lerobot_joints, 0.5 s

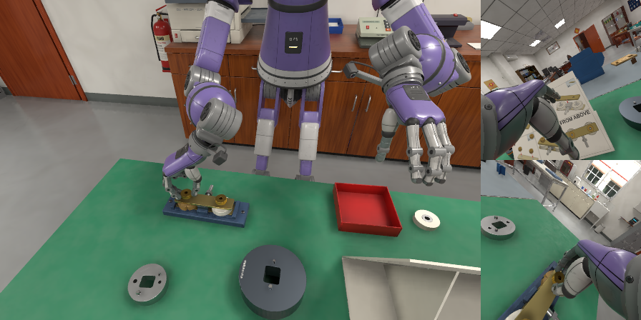R joints 52 13 -32 85 -12 -111 94, 523 -212 64, 0 -1 -100, 26 -97 1, 22, tips 15 27 125, 24 65 125, 6 64 126, -10 40 66. L joints 42 42 -27 127 3 -78 57, 530 217 227, 43 2 -90, -88 -22 -42, 96, tips 15 12 123, 21 -106 124, 4 -106 125, -13 -107 122. Torso joints 468. Base. Camera 912 40 534, -74 -20 -65, -22 97 -5
{"right_j1.pos": 51.9, "right_j2.pos": 13.4, "right_j3.pos": -32.3, "right_j4.pos": 85.0, "right_j5.pos": -11.8, "right_j6.pos": -110.8, "right_j7.pos": 93.7, "right_grip.pos": 23, "right_thumb_x.pos": 15.5, "right_thumb_y.pos": 27.0, "right_thumb_z.pos": 124.8, "right_index_x.pos": 23.5, "right_index_y.pos": 64.5, "right_index_z.pos": 125.4, "right_middle_x.pos": 6.3, "right_middle_y.pos": 64.4, "right_middle_z.pos": 126.3, "right_ring_x.pos": -10.0, "right_ring_y.pos": 40.0, "right_ring_z.pos": 66.1, "left_j1.pos": 41.9, "left_j2.pos": 42.1, "left_j3.pos": -27.5, "left_j4.pos": 127.4, "left_j5.pos": 2.6, "left_j6.pos": -78.0, "left_j7.pos": 56.7, "left_grip.pos": 100, "left_thumb_x.pos": 15.1, "left_thumb_y.pos": 12.0, "left_thumb_z.pos": 123.1, "left_index_x.pos": 21.1, "left_index_y.pos": -105.7, "left_index_z.pos": 124.2, "left_middle_x.pos": 4.0, "left_middle_y.pos": -106.2, "left_middle_z.pos": 125.3, "left_ring_x.pos": -12.5, "left_ring_y.pos": -106.9, "left_ring_z.pos": 121.5, "t1.pos": 467.6, "forward.pos": 0.0, "left.pos": 0.0, "turn_left.pos": 0.0}

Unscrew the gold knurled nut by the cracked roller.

{"right_j1.pos": 46.4, "right_j2.pos": 27.9, "right_j3.pos": -36.6, "right_j4.pos": 100.1, "right_j5.pos": 1.5, "right_j6.pos": -91.0, "right_j7.pos": 69.8, "right_grip.pos": 5, "right_thumb_x.pos": 16.1, "right_thumb_y.pos": 40.2, "right_thumb_z.pos": 121.6, "right_index_x.pos": 22.5, "right_index_y.pos": 58.0, "right_index_z.pos": 123.1, "right_middle_x.pos": 6.3, "right_middle_y.pos": 56.1, "right_middle_z.pos": 123.5, "right_ring_x.pos": -10.0, "right_ring_y.pos": 40.0, "right_ring_z.pos": 61.9, "left_j1.pos": 42.0, "left_j2.pos": 42.0, "left_j3.pos": -27.5, "left_j4.pos": 127.4, "left_j5.pos": 2.7, "left_j6.pos": -78.2, "left_j7.pos": 56.7, "left_grip.pos": 100, "left_thumb_x.pos": 15.0, "left_thumb_y.pos": 12.0, "left_thumb_z.pos": 123.1, "left_index_x.pos": 21.1, "left_index_y.pos": -105.6, "left_index_z.pos": 124.2, "left_middle_x.pos": 4.0, "left_middle_y.pos": -106.2, "left_middle_z.pos": 125.3, "left_ring_x.pos": -12.6, "left_ring_y.pos": -106.9, "left_ring_z.pos": 121.5, "t1.pos": 467.1, "forward.pos": 0.0, "left.pos": 0.0, "turn_left.pos": 0.0}
